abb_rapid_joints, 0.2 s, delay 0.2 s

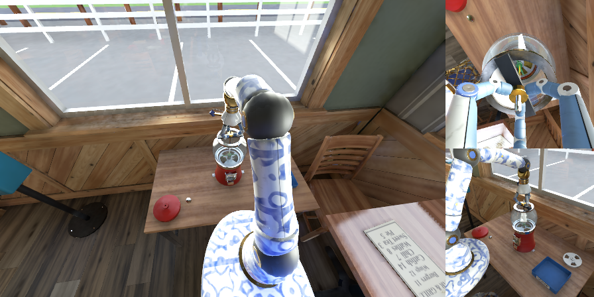R joints -10 27 -9 86 4 67 52, 558 37 363, 0 0 -100, 62 -78 0, 23, tips 0 -22 132, 16 8 132, -16 10 132. Torso joints 581. Base. Head -7 49. Camera 19 142 883, 66 -8 -75, -12 -99 0
MoveAbsJ [-10.4,27.0,-8.7,85.7,4.5,67.5,52.4], vmax, fine, tool0;
g_MoveTo 23.3;
Set_thumb [0.0,-21.7,132.0];
Set_index [16.4,7.8,132.3];
Set_middle [-16.2,9.9,132.4];
Set_torso [580.9];
Set_base [0.0,0.0,0.0];
Set_head [-7.0,48.6];

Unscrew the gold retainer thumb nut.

MoveAbsJ [-3.6,26.4,0.7,85.9,0.0,67.5,7.4], vmax, fine, tool0;
g_MoveTo 8.7;
Set_thumb [0.0,-6.9,122.9];
Set_index [-4.5,-2.1,114.3];
Set_middle [4.3,-3.3,115.1];
Set_base [-0.1,-0.1,0.0];
